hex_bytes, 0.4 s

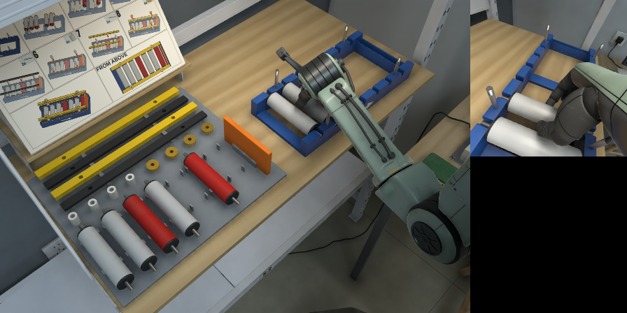R 172 804 782, -28 93 22, 75 7 66, 16, tips 21 33 148, 20 83 150, 8 54 76, -14 51 67. Base. Camera 855, -1 80 61, 100 1 0

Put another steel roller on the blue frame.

8118067E680780B81BD817F075282A7EA8AD827800800800800800800800800800
